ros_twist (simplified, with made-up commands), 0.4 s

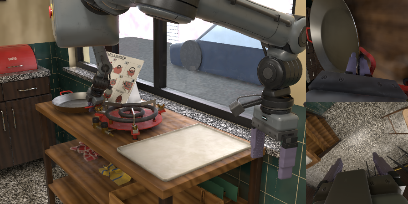R 336 -520 1118, 0 0 -100, 0 -100 0, 94. L 89 706 886, -21 55 -81, 29 -76 -58, 11. Base. Camera -124 -1126 1484, 28 91 -30, 95 -30 -1

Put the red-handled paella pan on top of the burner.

right_twist: {linear: {x: 0.000, y: 0.000, z: 0.000}, angular: {x: 0.00, y: 0.00, z: 0.00}}
right_gripper: {position: 0.094}
left_twist: {linear: {x: -0.002, y: 0.004, z: 0.000}, angular: {x: 0.00, y: 0.00, z: 0.00}}
left_gripper: {position: 0.008}
cmd_vel: {linear: {x: 0.000, y: 0.000}, angular: {z: 0.000}}
